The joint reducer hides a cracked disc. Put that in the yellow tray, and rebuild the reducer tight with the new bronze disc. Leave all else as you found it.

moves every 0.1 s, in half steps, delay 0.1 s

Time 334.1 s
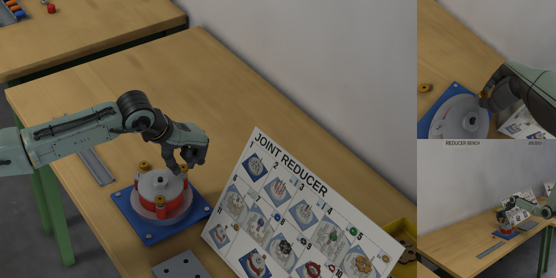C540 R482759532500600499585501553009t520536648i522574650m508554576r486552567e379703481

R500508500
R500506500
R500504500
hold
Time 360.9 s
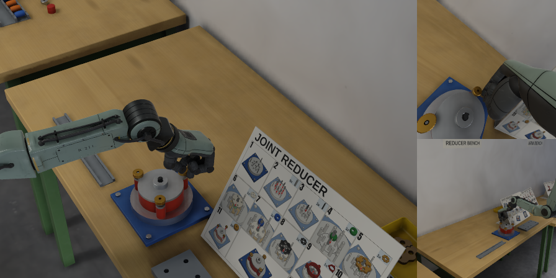C540 R484761526500600500585500552000t527553597i523560649m507553590r487548580e381703480

R458500529i499502501
R480504549
R512502550i500499500
R540500539i500501500
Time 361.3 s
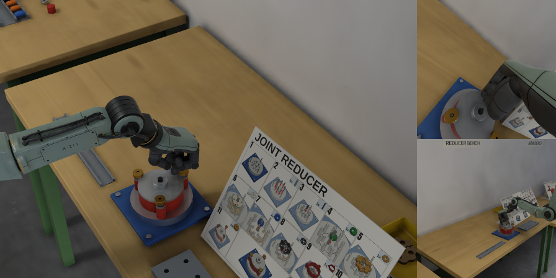C540 R477762532500600499585501553000t527553597i524555648m507553590r487548580e374704479

R553498509
R551498478i499505502
R529498449
R494500441i500501500
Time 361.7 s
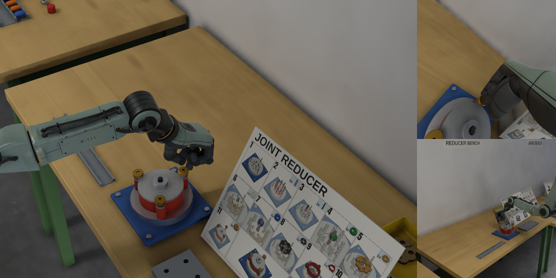C540 R486761533500600499585501553000t527553597i523559649m507553590r487548580e382702482

R464498462i500501500
R450498494i500501500
R460500529i500497499
R482502549
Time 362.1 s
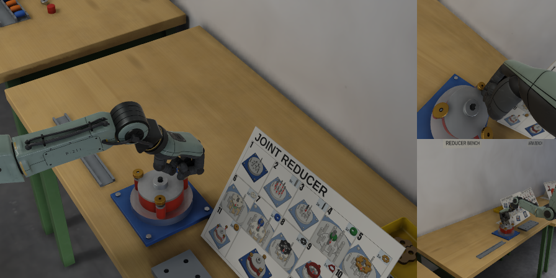C540 R478761526500600500585500552000t527553597i523559649m507553590r487548580e375704478

R515502549i500499500
R539502534
R550498506
R547498475i499506503
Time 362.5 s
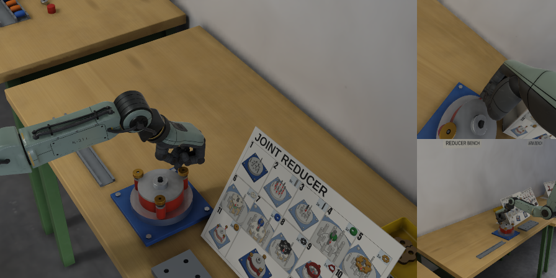C540 R481762536499600500585501553000t527553597i524550646m507553590r487548580e378703482

R527498449i499506503
R494502441i499503501
R465500458
R449498491i500499500
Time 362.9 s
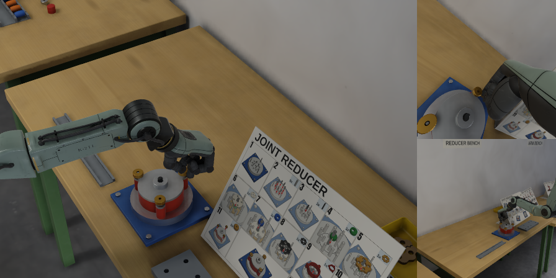C540 R484762526500600500585501552000t527553597i523561650m507553590r487548580e380703480

R458500529i500498499
R481502551i501497499
R517502549i500498499
R541502533i500499500
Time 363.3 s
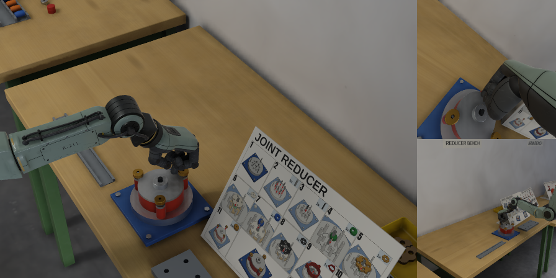C540 R477762532500600499585500553000t527553597i524555648m507553590r487548580e374704479

R551498502
R548498473i499505502
R525498449i499506502
R492502442i500502501
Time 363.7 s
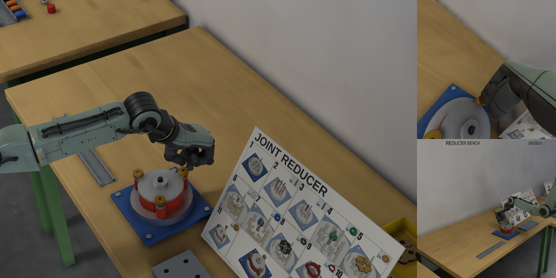C540 R486762533500600499585501553000t527553597i523558649m507553590r487548580e382702482

R462500462i500501500
R448500495
R460500529i500499500
R482504549i500498500
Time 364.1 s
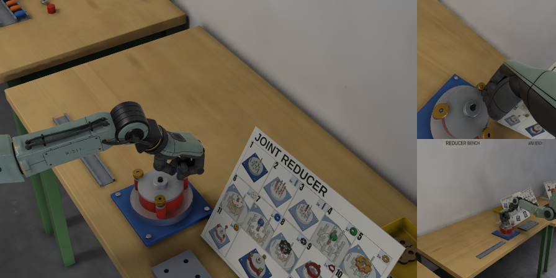C540 R478761527500600500585500552000t527553597i523558649m507553590r487548580e375704478

R515504547
R541502533i499503501
R553498503i499505502
R548498473i499505502
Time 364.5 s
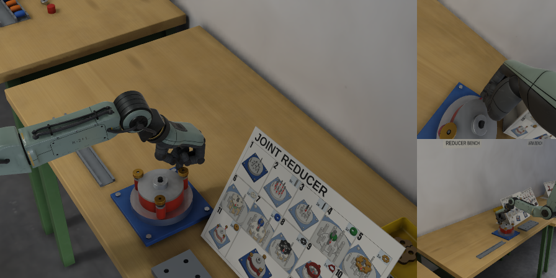C540 R481762536499600500585501553000t527552597i524555648m507553590r487548580e378703482

R523500448i499503501
R496500441
R489498462
Ri500498500
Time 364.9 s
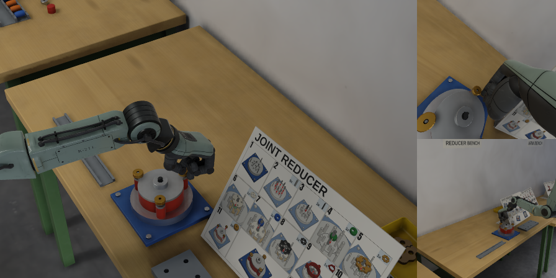C540 R485762525500600500585500553000t527553597i523560650m507553590r487548580e380703480

hold
Ri500499500
Ri500498500
Ri500499500
